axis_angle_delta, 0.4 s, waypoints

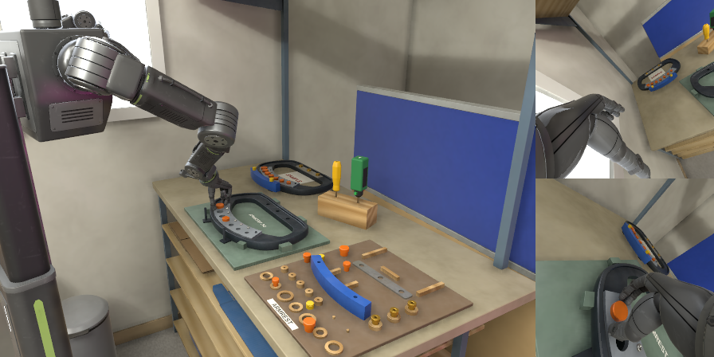R 504 19 51, 2 -1 -100, 96 26 2, 38, tips 13 13 104, 20 64 106, 5 64 105, -8 34 51, -18 34 46. L 383 402 488, 0 0 -100, -100 0 0, 81, tips 13 10 103, 18 -89 104, 3 -90 105, -11 -90 102, -24 -88 86. Base. Camera -247 -1087 609, 62 71 -33, 74 -67 -2

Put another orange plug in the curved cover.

right position: 0.0 0.0 0.9; gripper: 3.8; thumb: 0.0 0.0 0.0; index: 0.0 0.0 0.0; middle: 0.0 -0.1 0.0; ring: 0.0 0.0 0.4; little: 0.0 -0.1 0.3
left position: 0.0 0.0 0.0
base: 0.0 0.0 0.0
